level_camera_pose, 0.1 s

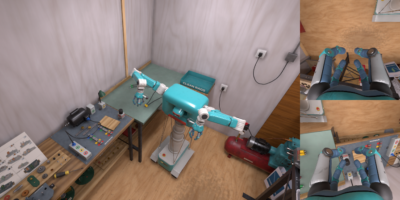R -74 1067 1180, -16 97 -20, -98 -18 -10, 34, tips 0 -24 123, 24 0 123, 0 24 123, -24 0 123. L 386 1073 825, -15 97 -19, -13 18 98, 34, tips 0 23 123, 24 0 123, 0 -24 123, -24 0 123. Base. Camera 2226, 2 65 76, 100 -4 0
R482767545484597480402482490034t500500500i500500500m500500500r500500500 L596768456485597481487518598034t500500500i500500500m500500500r500500500 B500500500

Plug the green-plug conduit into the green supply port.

L597768456485597481487518598033t500499500i499500500m500501500 B484499508
